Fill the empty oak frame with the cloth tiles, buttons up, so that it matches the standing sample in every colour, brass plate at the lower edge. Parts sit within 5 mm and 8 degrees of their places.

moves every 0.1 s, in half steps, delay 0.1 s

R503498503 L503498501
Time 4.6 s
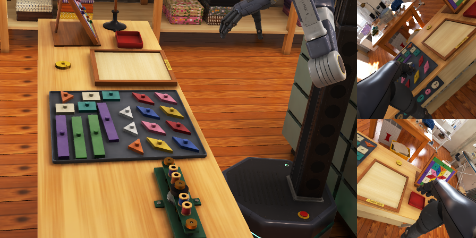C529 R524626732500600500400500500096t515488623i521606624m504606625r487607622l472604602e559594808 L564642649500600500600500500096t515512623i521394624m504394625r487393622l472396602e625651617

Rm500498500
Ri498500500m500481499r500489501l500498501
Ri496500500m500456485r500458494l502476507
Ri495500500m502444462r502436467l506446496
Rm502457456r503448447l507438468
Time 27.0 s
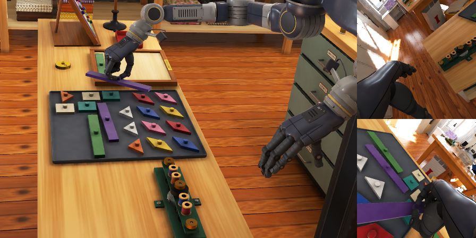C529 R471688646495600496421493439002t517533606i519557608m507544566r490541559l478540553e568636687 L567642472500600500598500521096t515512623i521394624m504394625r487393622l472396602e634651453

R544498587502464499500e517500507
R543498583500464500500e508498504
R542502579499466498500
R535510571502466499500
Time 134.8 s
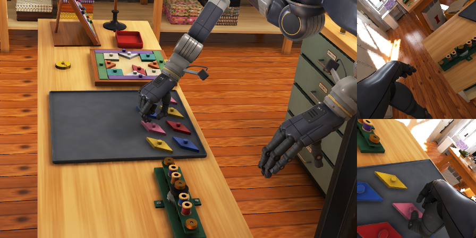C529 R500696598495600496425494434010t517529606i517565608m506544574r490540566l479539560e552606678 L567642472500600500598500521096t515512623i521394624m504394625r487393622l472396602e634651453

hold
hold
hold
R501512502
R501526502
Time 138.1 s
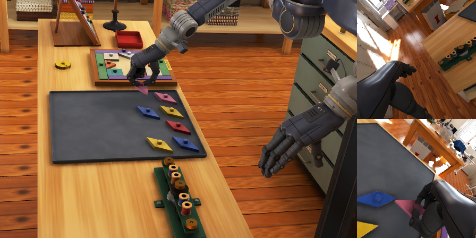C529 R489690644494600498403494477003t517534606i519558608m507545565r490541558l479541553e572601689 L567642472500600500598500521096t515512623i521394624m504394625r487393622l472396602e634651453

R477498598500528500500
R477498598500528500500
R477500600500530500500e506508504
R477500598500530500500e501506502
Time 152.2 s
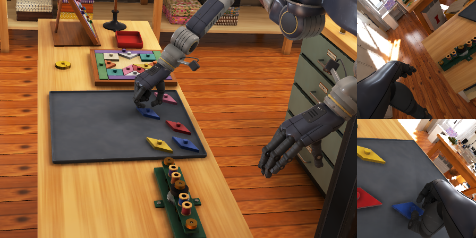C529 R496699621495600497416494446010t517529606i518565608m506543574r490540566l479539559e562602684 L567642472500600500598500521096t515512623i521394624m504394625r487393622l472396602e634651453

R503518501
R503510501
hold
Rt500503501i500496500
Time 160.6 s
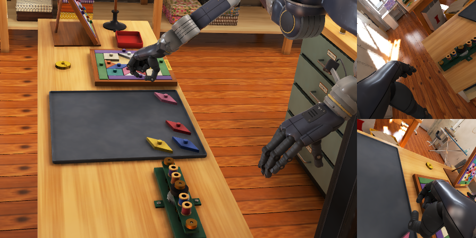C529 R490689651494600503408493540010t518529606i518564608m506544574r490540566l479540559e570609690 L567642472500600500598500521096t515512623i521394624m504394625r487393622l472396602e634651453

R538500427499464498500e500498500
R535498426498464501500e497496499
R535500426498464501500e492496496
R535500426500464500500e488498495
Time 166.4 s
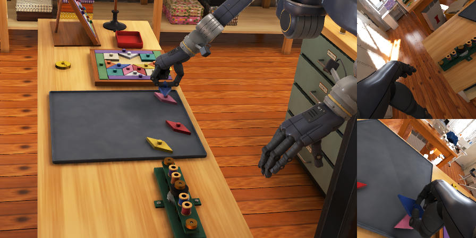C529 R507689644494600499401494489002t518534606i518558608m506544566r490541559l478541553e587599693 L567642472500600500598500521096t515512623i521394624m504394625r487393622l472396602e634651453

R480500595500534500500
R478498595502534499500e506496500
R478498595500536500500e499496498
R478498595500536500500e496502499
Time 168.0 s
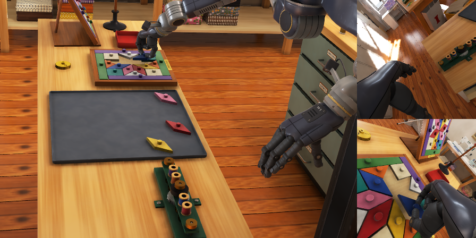C529 R490695712496600504436495576002t518534606i518558608m506544566r490541559l478541553e579607693 L567642472500600500598500521096t515512623i521394624m504394625r487393622l472396602e634651453

hold
hold
R499506496502502499500
R498512494502504499500
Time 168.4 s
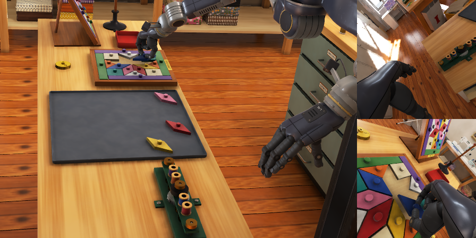C529 R490695713496600505436494577002t518534606i518558608m506544566r490541559l478541553e579607693 L567642472500600500598500521096t515512623i521394624m504394625r487393622l472396602e634651453

R499514496
R500512500
R502510499
R502510499
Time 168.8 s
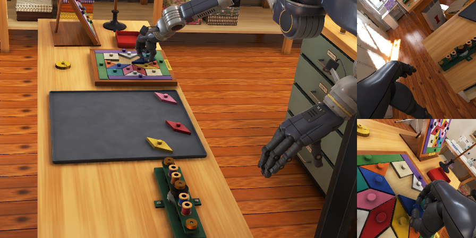C529 R490698712497600505437494578002t518534606i518558608m506544566r490541559l478541553e577610693 L567642472500600500598500521096t515512623i521394624m504394625r487393622l472396602e634651453

R504508499501498502500
R506504500501496502500
R506500500500496500500
R506500500500496500500
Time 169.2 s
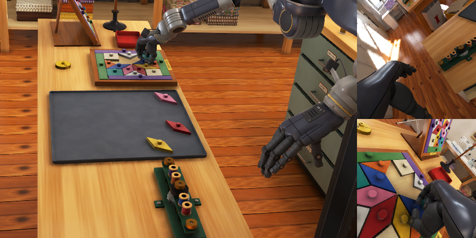C529 R490700712496600505436493576002t518534606i518558608m506544566r490541559l478541553e578611693 L567642472500600500598500521096t515512623i521394624m504394625r487393622l472396602e634651453

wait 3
Rt500501500i501498499
Rt500500501i500499500
Rt500498500i500502500
Rt500497501i499503500
Rt500497500
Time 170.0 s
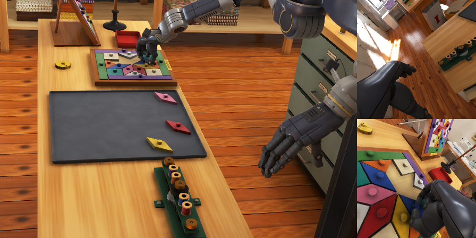C529 R491700712496600505435493576004t518533606i518559608m506544566r490541559l478541553e579611693 L567642472500600500598500521096t515512623i521394624m504394625r487393622l472396602e634651453

hold
R502494499t500495500i500503500
R502482499
R503466495500496500500t500498500i500503500m500500502r500500501l500500501e506472498
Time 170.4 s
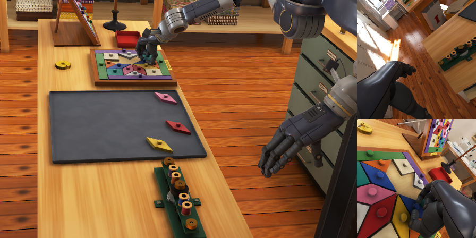C529 R491700712496600505435493576007t518530606i518562608m506544566r490541559l478541553e579611693 L567642472500600500598500521096t515512623i521394624m504394625r487393622l472396602e634651453

R507452483500492500500t500501500m500500505r500500502l500500503e512460498
R514452460500488500500m500500506e523458499
R522466430500484500500m500500505r500500502l500500503e523466499
R528484411500480500500m500500503r500500502e521476500
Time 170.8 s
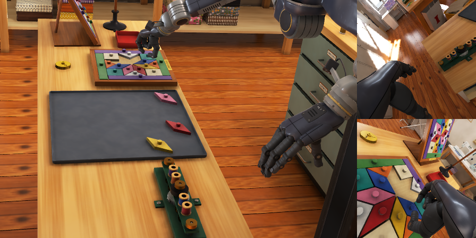C529 R492691708496600505431493572010t518529606i518565608m506544570r490541561l478541555e582603693 L567642472500600500598500521096t515512623i521394624m504394625r487393622l472396602e634651453

R530494402498480501500m500500502r500500502l500500502e519482500
R531498400497480499500r500500502
R531498400499480498500m500500501r500500502
R532500402500482500500r500500502l501499501e501504502
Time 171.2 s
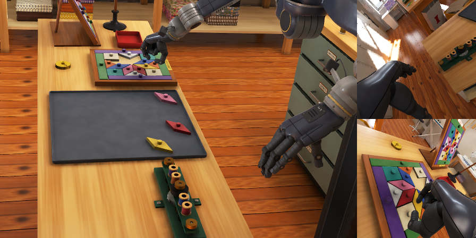C529 R499689684495600504420494559010t518529606i518565608m506544574r490541563l478541558e586600693 L567642472500600500598500521096t515512623i521394624m504394625r487393622l472396602e634651453

R532500402498482501500e493502498
R532500402498480501500e489504497
R532502402500480500500r500499501l500499501e483510499
R528508411499480498500
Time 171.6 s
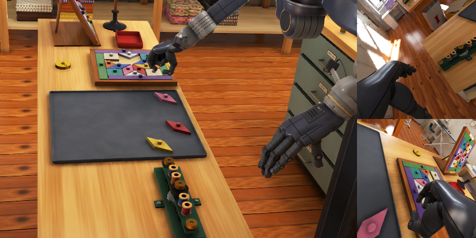C529 R505689665494600503413493549010t518529606i518565608m506543574r490541565l479540559e585600693 L567642472500600500598500521096t515512623i521394624m504394625r487393622l472396602e634651453

R522520430499480498500r500499501
R515530453500482500500l501500500
R509534476498486501500
R506526492498492501500
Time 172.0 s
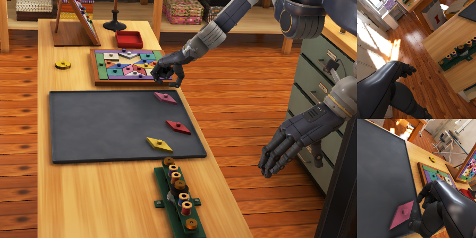C529 R510694649494600502406494534010t518529606i518565608m506543574r490540566l479539560e581608694 L567642472500600500598500521096t515512623i521394624m504394625r487393622l472396602e634651453

hold
hold
hold
R500514500e489504497
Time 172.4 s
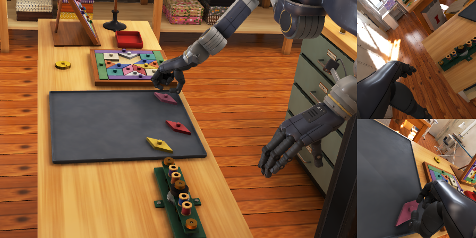C529 R510697648494600502405494532010t518529606i518565608m506543574r490540566l479539560e581609694 L567642472500600500598500521096t515512623i521394624m504394625r487393622l472396602e634651453

R500526500e487514498
R500526500e494526500
R502518499
R503508501
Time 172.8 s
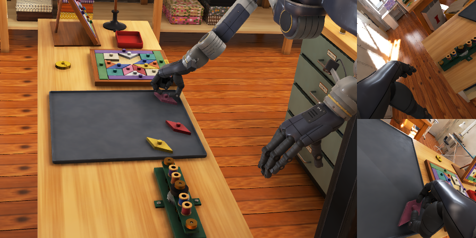C529 R510701648494600502405494532010t518529606i518565608m506543574r490540566l479539560e580612694 L567642472500600500598500521096t515512623i521394624m504394625r487393622l472396602e634651453

hold
Rt499504501i500495500
Ri500494500
Rt500504501
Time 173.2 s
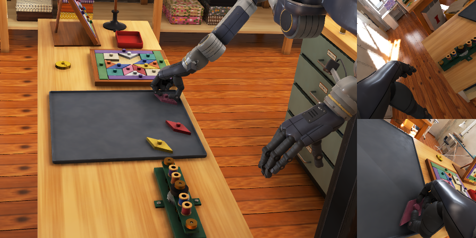C529 R510702648494600502406494532009t518530606i518564608m506543574r490540566l479539560e580614694 L567642472500600500598500521096t515512623i521394624m504394625r487393622l472396602e634651453

Ri501494499
Rt501497500i501494499
Rt500498499i500498498
Rt500501499i500497498m500500497r500501498l500500498
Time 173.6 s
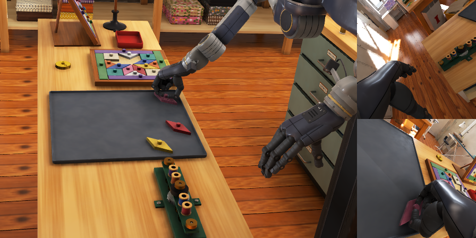C529 R510702649494600502406494532004t518532606i518557608m506543574r490540566l479539560e580613694 L567642472500600500598500521096t515512623i521394624m504394625r487393622l472396602e634651453

Rt500503499i500499499r500500497
R502498499t500504499i500498499m500500497l501500497
R502486499t500503499i500497499m500500497r500500497
R501472502t500503499m500500497r500500497l501500497
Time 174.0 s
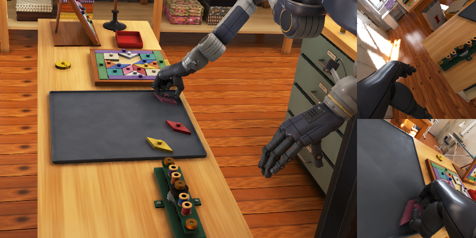C529 R510702648494600502406494532002t518533606i518558608m507544571r490540563l479539557e580613694 L567642472500600500598500521096t515512623i521394624m504394625r487393622l472396602e634651453

R499454509500506500500i501496498m500500497
R494444521500514500500m500500497r500501497l500500498e504448494
R482454550500524500500e504454492
R472472576500532500500e504472494
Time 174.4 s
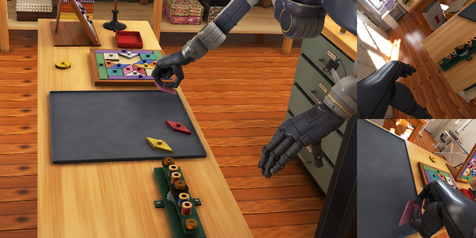C529 R508692652494600502408493539002t518534606i519558608m507544567r490540560l479539554e581606693 L567642472500600500598500521096t515512623i521394624m504394625r487393622l472396602e634651453

R465488589500536500500m500501499r500501499l500501499e502488499
R465496593500536500500e496498499
R465498593500536500500e491502499
R467498593500536500500e487508498
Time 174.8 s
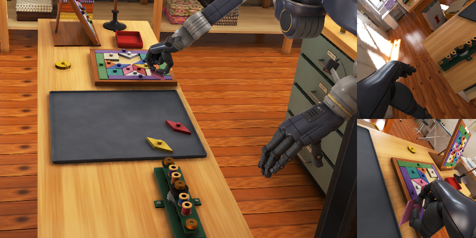C529 R501690672495600503422494562002t518534606i519558608m507545566r490542559l479540553e582602693 L567642472500600500598500521096t515512623i521394624m504394625r487393622l472396602e634651453

R467498593502536499500e482508497
R465498593502536499500e475512495
R465500593500536500500e471520495
R467500593501536502500e466520492
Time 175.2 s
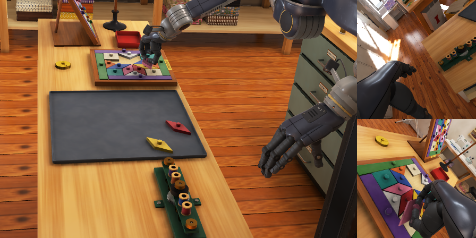C529 R491690695497600504445495583003t518534606i519558608m507545566r490542559l479540553e576605692 L567642472500600500598500521096t515512623i521394624m504394625r487393622l472396602e634651453

R468498590503536501500e458522488
R470500583502536499500e455526485
R474506571502536499500e452530482
R478514557501534502500e454536481
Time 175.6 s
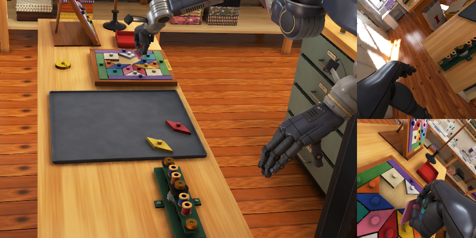C529 R485690711499600505466495594003t518534606i519558608m507545566r490542559l479540553e569609690 L567642472500600500598500521096t515512623i521394624m504394625r487393622l472396602e634651453

R488520535501526502500e465530484
R497524516503518501500e472522486
R501514504
hold
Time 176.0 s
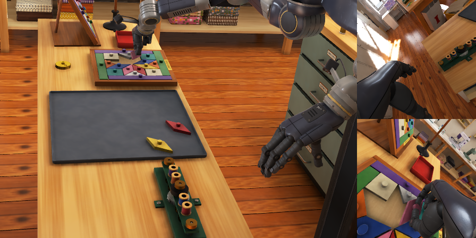C529 R483695718499600506483494598003t518534606i519558608m507545566r490542559l479540553e562615686 L567642472500600500598500521096t515512623i521394624m504394625r487393622l472396602e634651453

hold
hold
hold
hold
R499506498500502500500
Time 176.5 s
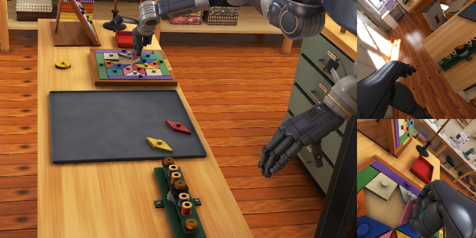C529 R483695718499600506483494598003t518534606i519558608m507545566r490542559l479540553e561616686 L567642472500600500598500521096t515512623i521394624m504394625r487393622l472396602e634651453

R499512496499504498500
R499512496499504498500
R501510497
R502510499
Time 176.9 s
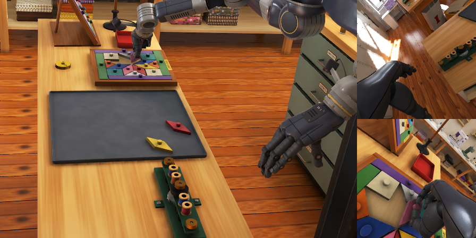C529 R482697718500600506486494599003t518534606i519558608m507545566r490542559l479540553e560617685 L567642472500600500598500521096t515512623i521394624m504394625r487393622l472396602e634651453

R503510501
R503508501500496500500
R504506501500494500500t500502499i500497499l500501500
R504504501t500501500i500499500l500501500
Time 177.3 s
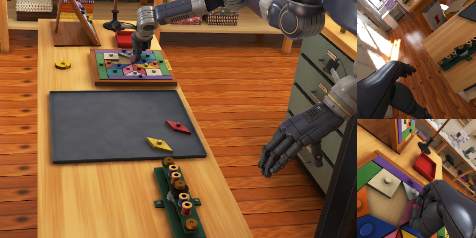C529 R482700718500600506484494599003t518534606i519558608m507545566r490542559l479540553e560619685 L567642472500600500598500521096t515512623i521394624m504394625r487393622l472396602e634651453

Rt500499500i500501500l500499500
Rt500497500i500502500l500499500
Rt500497501i500503500
Rt500498500i500502500
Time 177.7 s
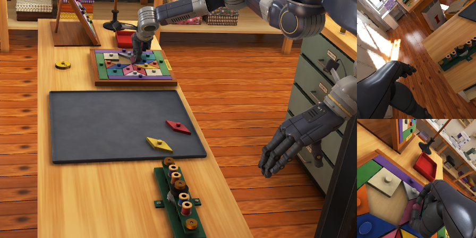C529 R482700718500600506483494598005t518532606i518559608m507545566r490542559l478540553e560619685 L567642472500600500598500521096t515512623i521394624m504394625r487393622l472396602e634651453

R502496499t500496501i500504500
R502486499t500495501
R501472497501498502500t500497500i500503500m500500501r500500501l501500501
R506456486501494502500t500501500i499502500m500499504r500498503l501500503
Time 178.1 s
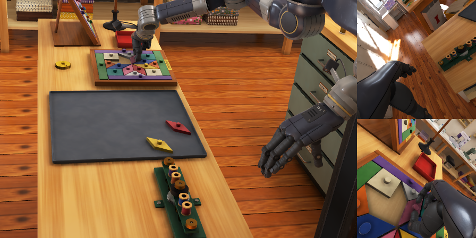C529 R482697718500600506482494598012t518527607i518564608m507545566r490542559l478540553e561618686 L567642472500600500598500521096t515512623i521394624m504394625r487393622l472396602e634651453

R512448467500490500500m500500505l501499504e520458510
R522460438500486500500m500500506r500498503e526452510
R530478411500482500500m500500505r500500502l500500503e524464509
R535492399500482500500r500500502l500500502e521470506
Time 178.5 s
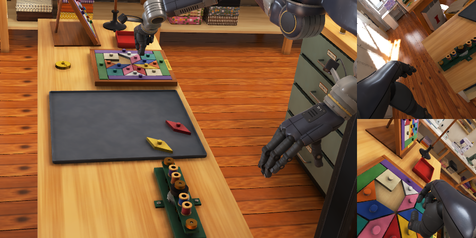C529 R486690708499600506474494596010t518529607i517565608m507544572r490539562l479539557e565610688 L567642472500600500598500521096t515512623i521394624m504394625r487393622l472396602e634651453

R536498396500482500500r500500502e511480503
R536500394499480498500r500500502l500500501e506482500
R536500396497480499500r500500502e499486496
R536500396498482501500e492490494
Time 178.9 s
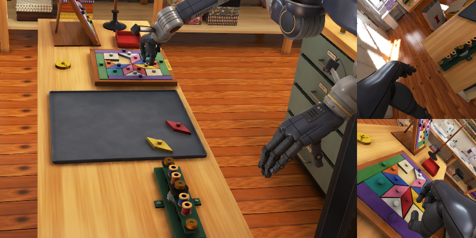C529 R493689685498600506460493591010t518530607i517565608m507544574r490540565l479539559e568605688 L567642472500600500598500521096t515512623i521394624m504394625r487393622l472396602e634651453

R534498395500482500500r500501501e482496491
R534500395499480498500e475500487
R534500397497480499500e472502484
R536500396498482501500e464504480
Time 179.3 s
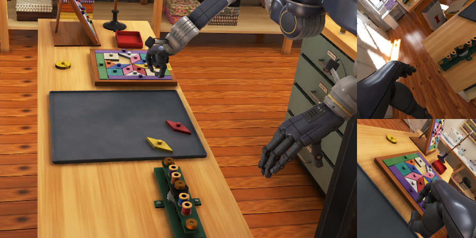C529 R501689662497600506447494585010t518530607i517565608m507544574r490540566l479539559e565603687 L567642472500600500598500521096t515512623i521394624m504394625r487393622l472396602e634651453

R536500396500482500500e457508476
R536500396500482500500e447510466
R534500397500480500500
R534498397499480498500
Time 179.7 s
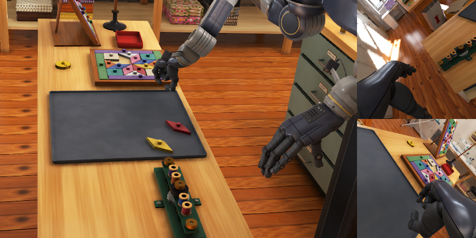C529 R508689638496600505436493577010t518530607i517565608m507544574r490540566l479539559e556605681 L567642472500600500598500521096t515512623i521394624m504394625r487393622l472396602e634651453

R534500397499482498500e436520445
R534500397500482500500e434522433
R534504401500480500500e439524427
R530514415498480501500
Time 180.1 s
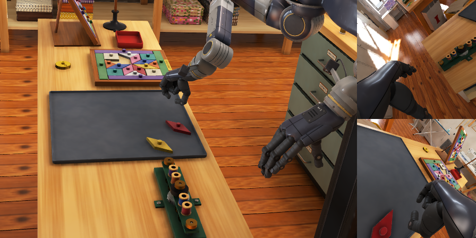C529 R516689616495600505425493566010t518530607i517565608m507544574r490540566l479539559e542610669 L567642472500600500598500521096t515512623i521394624m504394625r487393622l472396602e634651453

R523524434498482501500
R515532462499486498500
R508532485500490500500
R503520497
